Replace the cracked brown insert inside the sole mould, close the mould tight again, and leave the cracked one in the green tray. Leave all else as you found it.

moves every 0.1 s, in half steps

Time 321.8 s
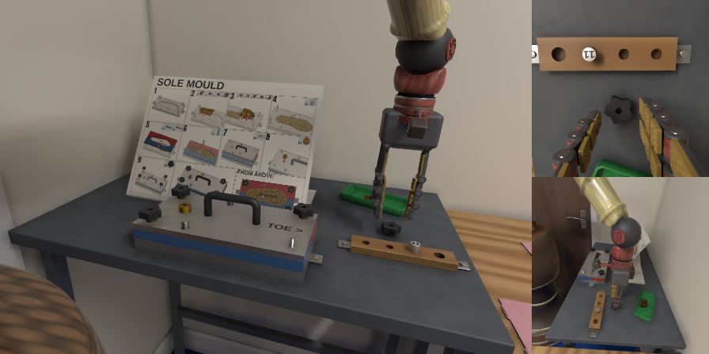C520 R561568391499600499402499521044e501434331

R502496499
hold
hold
R496514498
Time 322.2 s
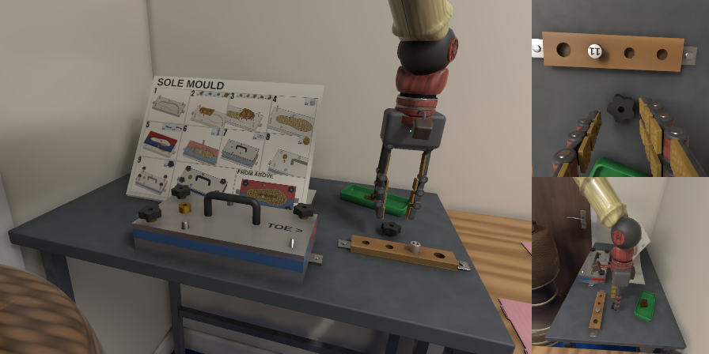C520 R562568391499600500402499519044e502434331

R496530498501500497500
R498534497
R499526498500498500480
R499516498
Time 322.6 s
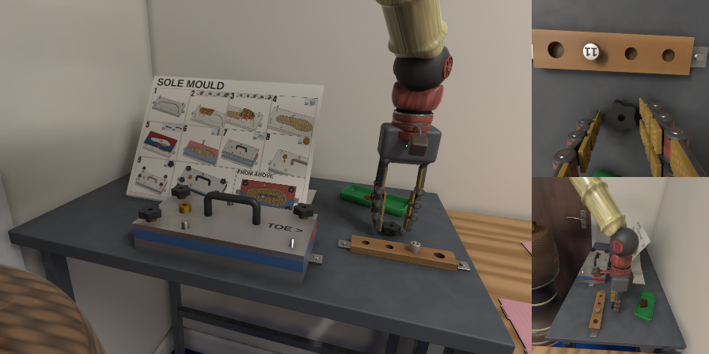C520 R561575391500600500402500518044e503438332

R497510499
R496504498
hold
hold
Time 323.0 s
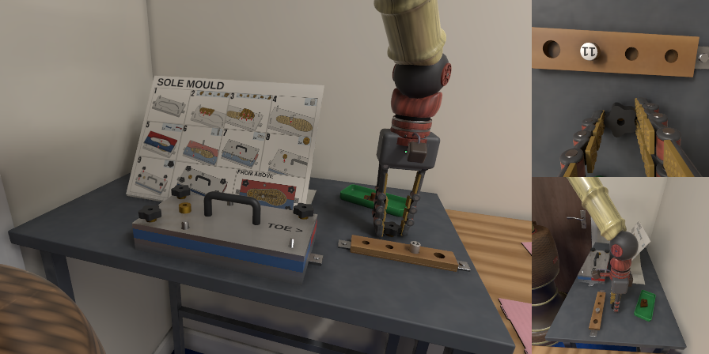C520 R561577391500600500402500518034e504439333

R499496498
hold
hold
hold
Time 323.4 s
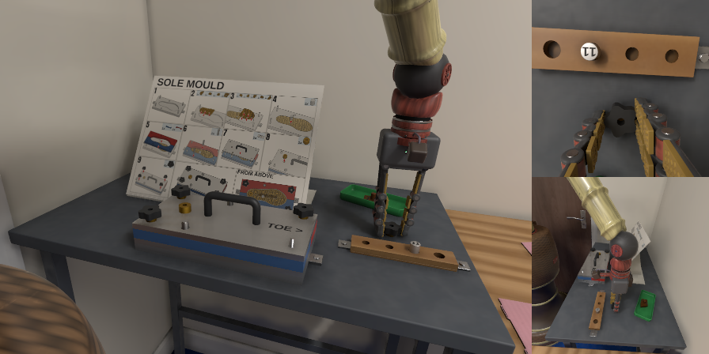C520 R561577391500600500402500518033e504439333

R497484499500496500500
R496470498500488500500
R495454496502472499500
R492450491500456500500
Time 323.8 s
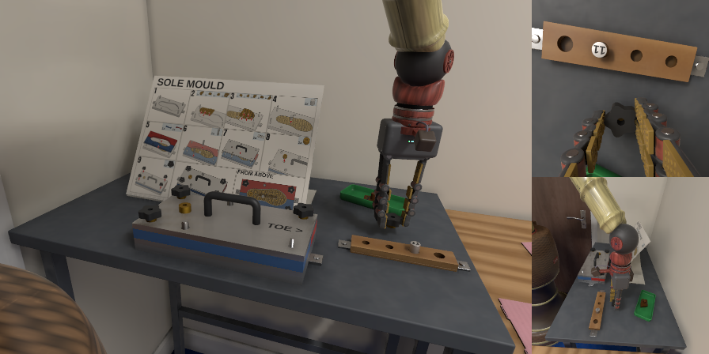C520 R561571390500600501400500503033e502436331

R485458481500450500500
R477472470499448498500
R463480453499438498500
R449480440498426501500
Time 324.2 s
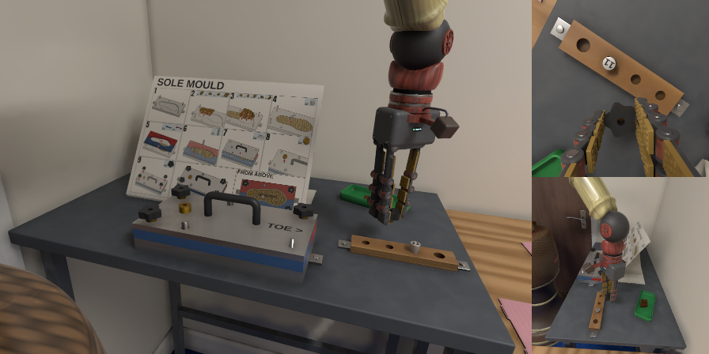C520 R555565383501600501408501460033e498428326

R439478428498416501500
R434476424498408501500
R429476428498402501500
R423478437498400501500
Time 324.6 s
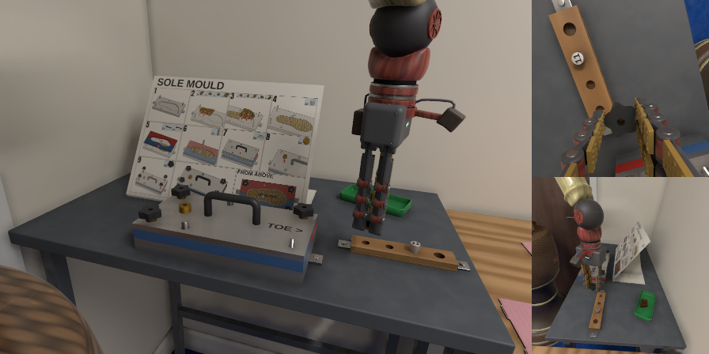C520 R541561367500600501456501410033e489416317

R414478452497400499500
R406480465497400499500
R406482472498408501500
R415488478499416503500
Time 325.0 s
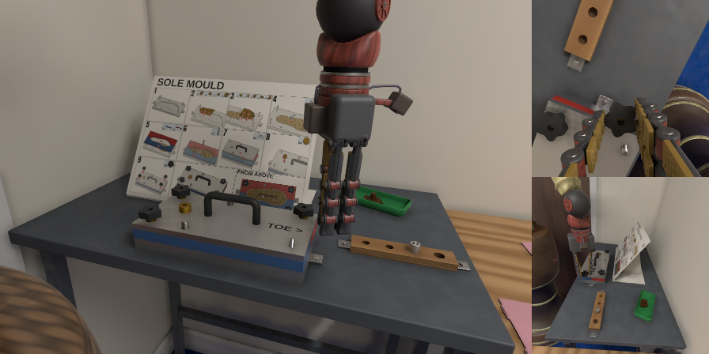C520 R522557360501600500525500403033e477407310

R428494484499430503500
R442500486498444501500
R459502489500460500500
R473502492501474502500
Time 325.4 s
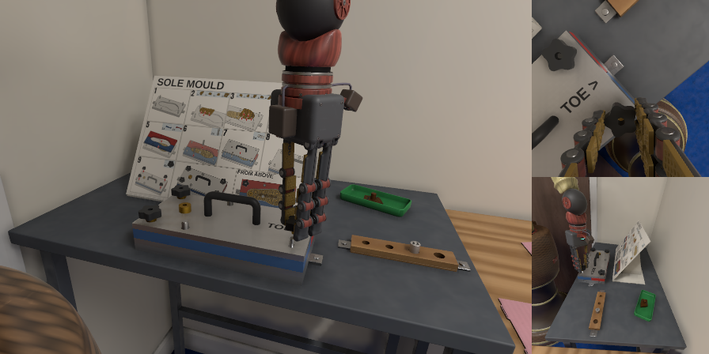C520 R511558357500600500559500419033e471404308

R485498496501488502500
hold
hold
R499498498
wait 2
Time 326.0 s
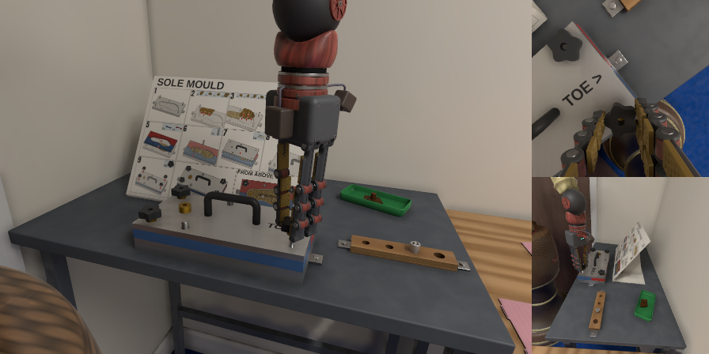C520 R510558357500600500562500421033e470404307

R499498498
R499500498
R499502498
R499506498
R499508498
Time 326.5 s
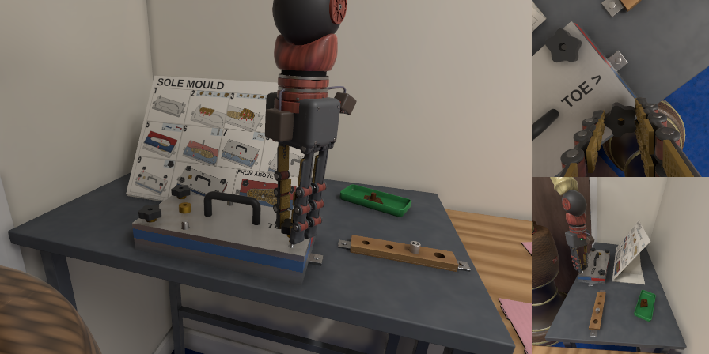C520 R510559357500600500561500421033e471405308

R499508498
R499506498
R499508498
R499508498
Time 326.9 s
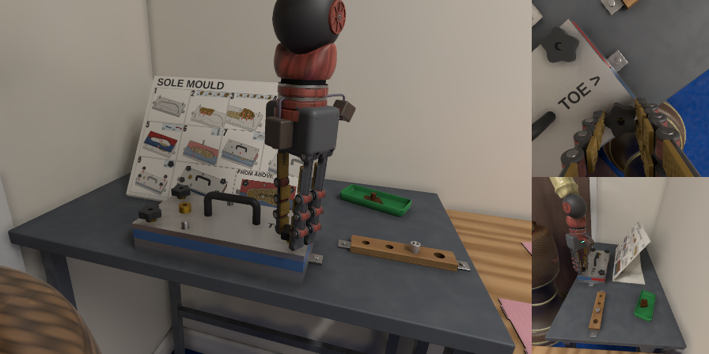C520 R510561357500600500561500421033e472406309

hold
hold
R499500498500546500500
R499500498500592500500
